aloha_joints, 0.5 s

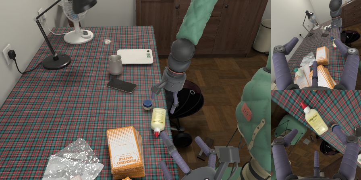R joints -9 23 36 98 126 -28 -17, 485 -96 113, 14 -2 -99, 95 -26 15, 102. L joints 37 28 18 90 62 84 35, 524 255 309, 31 -95 -7, -95 -31 1, 102. Torso joints 237. Camera 608 555 722, 0 -77 -64, -100 1 -1
[0.639, 0.494, 0.323, 1.568, 1.088, 1.469, 0.614, 1.00, -0.164, 0.403, 0.626, 1.718, 2.199, -0.483, -0.304, 1.00, 0.237]

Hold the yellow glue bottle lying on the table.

[0.638, 0.493, 0.323, 1.569, 1.087, 1.470, 0.613, 1.00, -0.223, 0.650, 0.599, 1.534, 2.188, -0.655, -0.319, 1.00, 0.237]
